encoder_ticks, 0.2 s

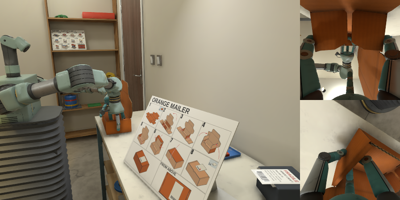R joints 109 26 -115 95 -99 81 129, 529 -111 39, 5 5 -100, -3 100 5, 5, tips 0 -17 147, -1 2 144, -11 5 142. L joints 75 49 -80 94 -52 53 36, 530 78 95, 6 -94 -35, 85 23 -47, 142, tips 0 88 144, 78 -46 142, -68 -39 147. Torso joints 250. Base. Camera 407 -1239 451, 26 94 -23, 96 -27 -2
3287,2339,737,3134,925,2969,3521,5,0,-17,147,-1,2,144,-11,5,142,2897,2606,1137,3123,1455,2646,2457,142,0,88,144,78,-46,142,-68,-39,147,250,0,0,2048

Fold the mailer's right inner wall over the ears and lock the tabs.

3286,2355,749,3134,940,2965,3504,3,0,2,137,-19,-11,129,3,-2,134,2894,2603,1138,3120,1457,2648,2452,141,0,83,146,73,-41,145,-68,-39,147,250,0,0,2048
